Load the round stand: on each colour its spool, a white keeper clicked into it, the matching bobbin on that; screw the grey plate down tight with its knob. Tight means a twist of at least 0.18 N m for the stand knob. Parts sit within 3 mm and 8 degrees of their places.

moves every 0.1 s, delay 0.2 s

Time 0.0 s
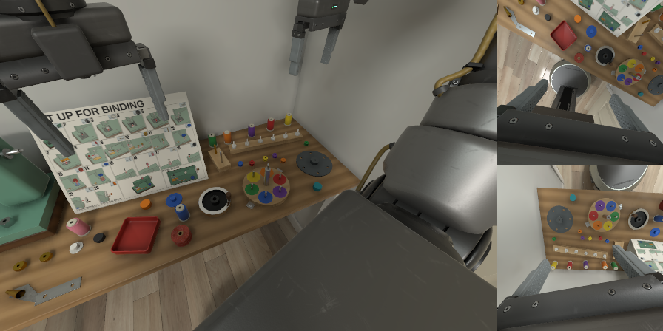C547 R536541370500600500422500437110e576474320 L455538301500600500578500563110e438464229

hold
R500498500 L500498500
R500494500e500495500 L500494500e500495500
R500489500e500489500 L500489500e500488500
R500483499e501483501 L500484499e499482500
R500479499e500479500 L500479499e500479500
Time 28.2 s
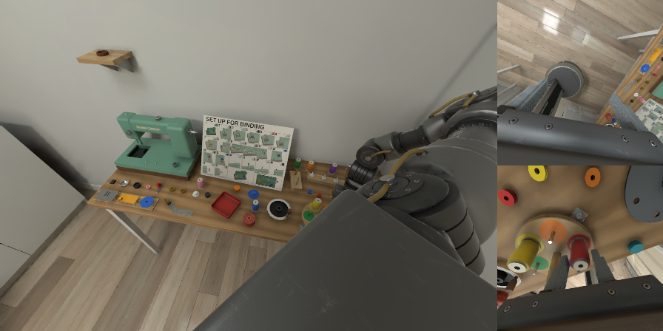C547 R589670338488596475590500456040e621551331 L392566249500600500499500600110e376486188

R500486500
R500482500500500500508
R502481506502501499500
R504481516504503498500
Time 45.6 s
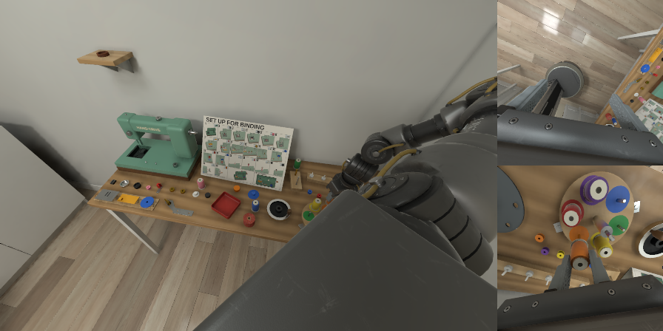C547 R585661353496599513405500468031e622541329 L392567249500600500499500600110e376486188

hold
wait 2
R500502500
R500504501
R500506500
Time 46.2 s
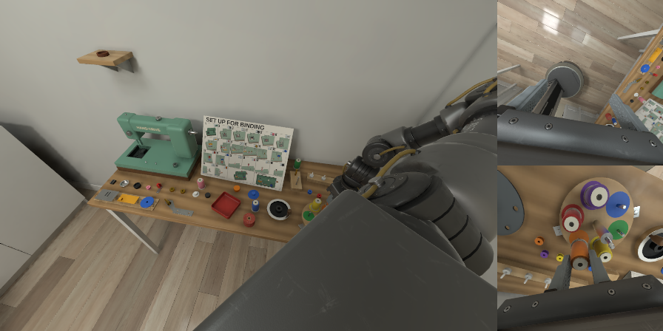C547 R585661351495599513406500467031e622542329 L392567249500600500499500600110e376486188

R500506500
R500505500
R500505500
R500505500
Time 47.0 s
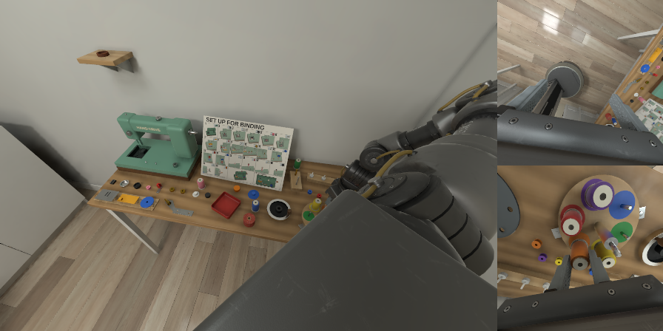C547 R585666352495599513406500467031e622545330 L392567249500600500499500600110e376486188

R500505500
R500505499
R500506499
R500506500
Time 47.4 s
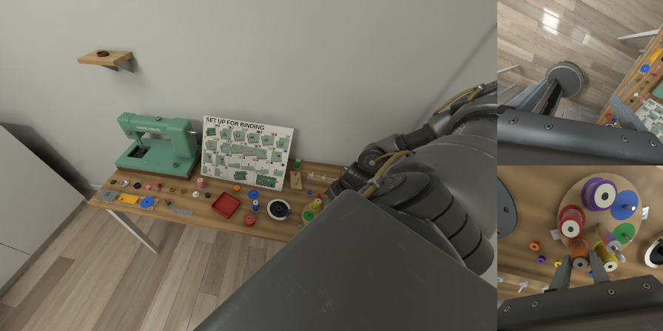C547 R585668352495599513406500467031e621547331 L392567249500600500499500600110e376486188

R500505500
R500503500
hold
hold
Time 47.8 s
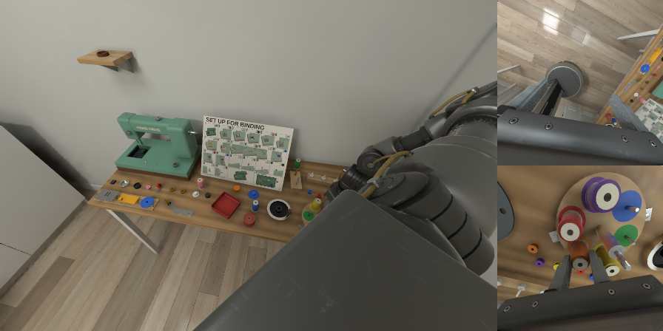C547 R585671351495599513406500467031e621548332 L392567249500600500499500600110e376486188

R500500500500500500510
R500500500500500500509
hold
hold
hold
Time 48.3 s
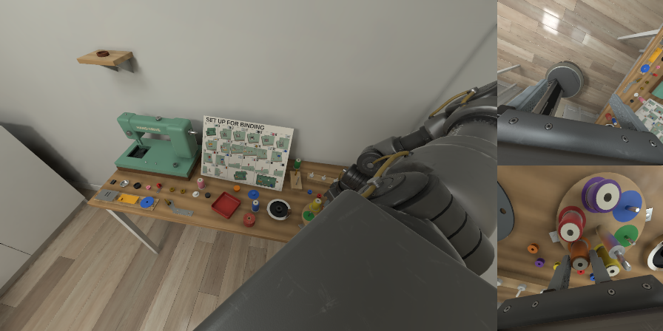C547 R585671351496599513406500467039e620549332 L392567249500600500499500600110e376486188

R500500500
R500498500
R500493500
R500487500
R499483500
R498481505501499500508
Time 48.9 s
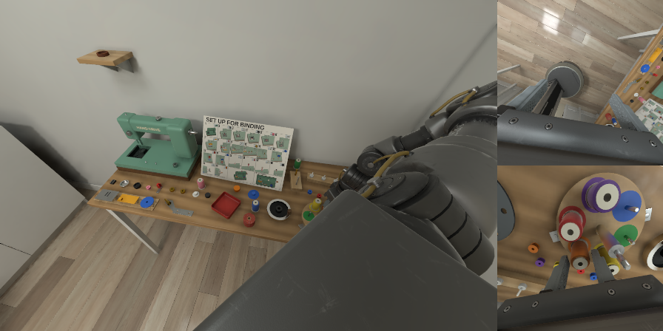C547 R585670351496599513406500467040e621548332 L392567249500600500499500600110e376486188

R495480516502498501500
R491481529503497502500
R487482542505496502500
R484485549506495502500
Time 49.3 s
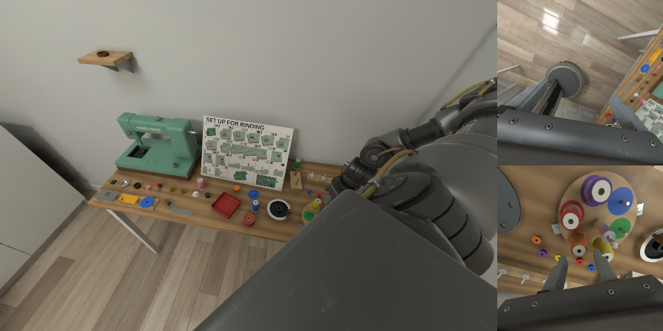C547 R584662354495599514406500466048e622543330 L392567249500600500499500600110e376486188

R482486553507494503500
R483489554507494503500
R483491554507494503500
R483494554507494503500
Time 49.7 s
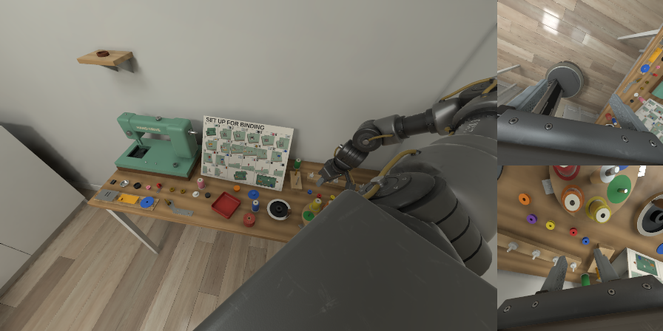C547 R578656373490597522408500460048e621545331 L392567249500600500499500600110e376486188

R483496554507494503500
R482501554507494503500
R482505553506494503500
R484513548506495503500
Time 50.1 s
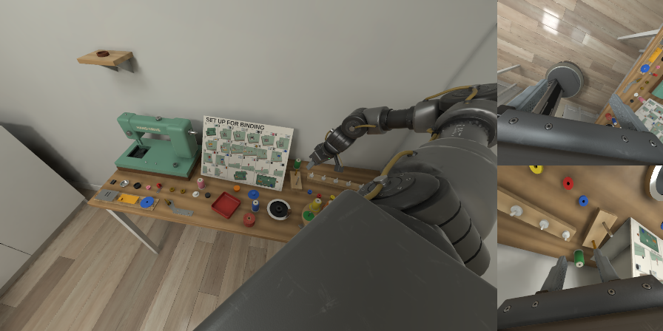C547 R571653395484594529412500452048e617553337 L392566249500600500499500600110e376486188

R487520540505496503500
R491525528504497502500
R495524516
R499518506501499500500
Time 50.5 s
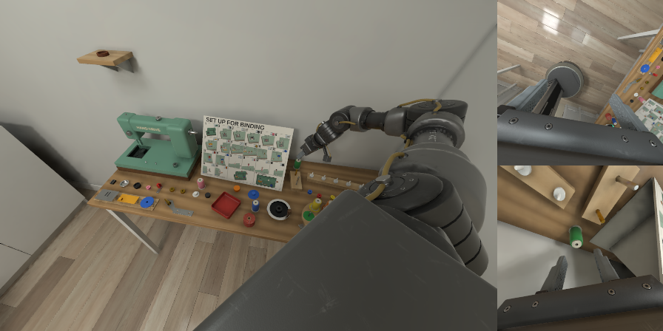C547 R565658415477591535416500445048e609565343 L392567249500600500499500600110e376486188

R500509501
R500502499501500500500
hold
hold
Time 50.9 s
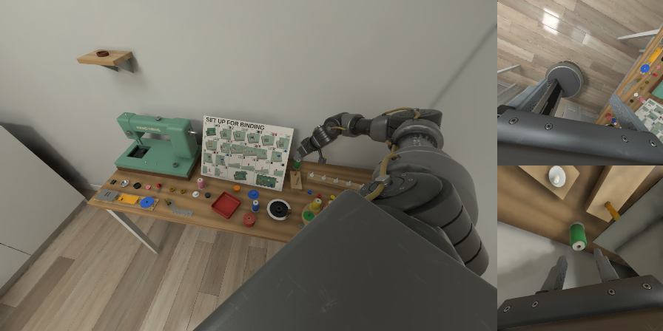C547 R563665419475590536417500444048e604571346 L392567249500600500499500600110e376486188

R501506500
R501512500
R500518500
R500520500
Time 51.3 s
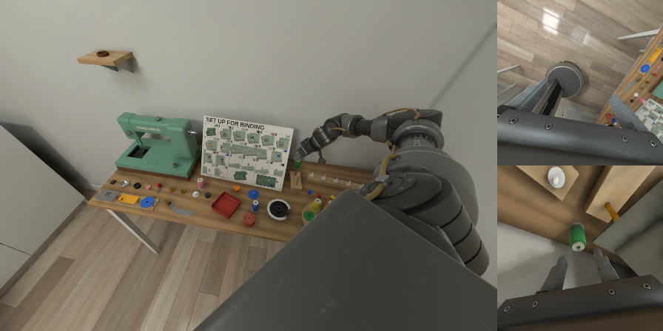C547 R563666419476590537417500444048e604571346 L392567249500600500499500600110e376486188

R500517500
R500512499
hold
R500501500
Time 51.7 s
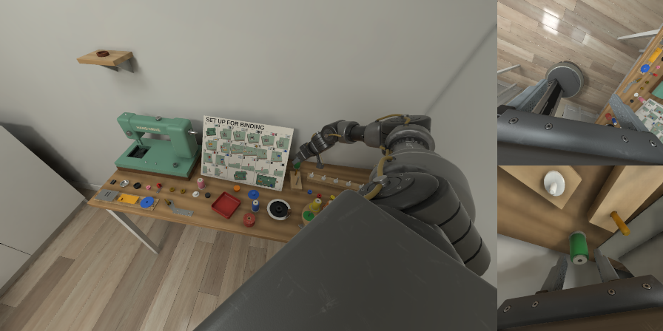C547 R563673419475590536417500444048e602576346 L392567249500600500499500600110e376486188

hold
R500500500500500500473
hold
hold
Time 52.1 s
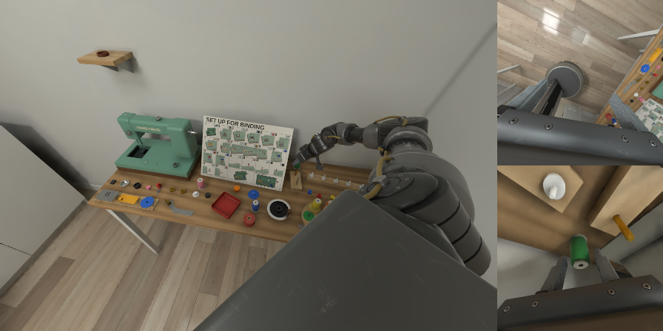C547 R563674419476590537417500444048e601577346 L392567249500600500499500600110e376486188

hold
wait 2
R500498500
R500494500
R500485500
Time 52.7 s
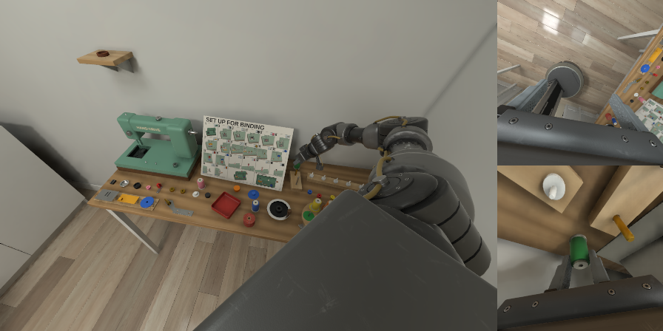C547 R563675419476590536417500444030e601577346 L392567249500600500499500600110e376486188

R500473499500499500500
R500461496500497500500
R499451491500493500500
R498448485500488500500
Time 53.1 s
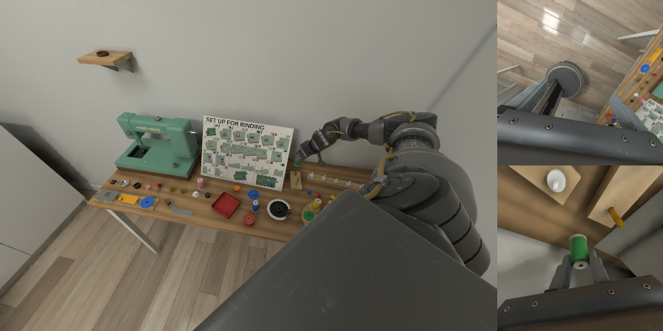C547 R563667419475590536418501443030e603573346 L392567249500600500499500600110e376486188

R498453479499484500500
R498463476499481501500
R498473475499480501500
R498482474500479500500
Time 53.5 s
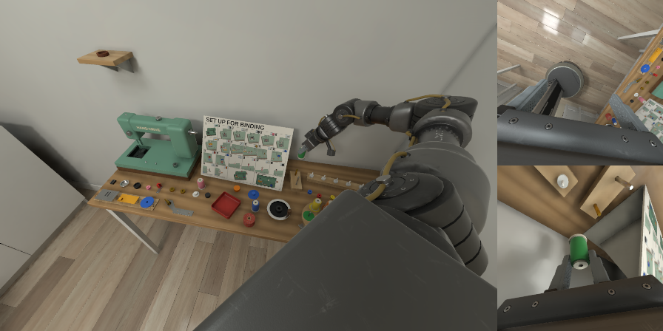C547 R563648412470590532429501430030e611560342 L392567249500600500499500600110e376486188

R498487474500479500500
R498491474500479500500
R499494474499480500500
R499497474499480500500
